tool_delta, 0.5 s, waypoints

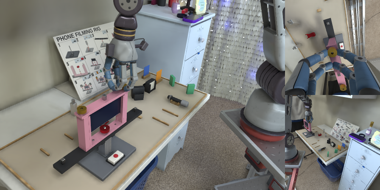R -48 359 629, -8 99 -7, 65 0 -76, 18, tips 18 -17 147, 18 17 146, -18 6 142, -18 -6 142. Base. Camera 1429, 4 52 85, 100 -7 0

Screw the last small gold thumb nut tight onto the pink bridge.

R511485499514500633485t501514494i500482493m500495498r500505498 B500500500
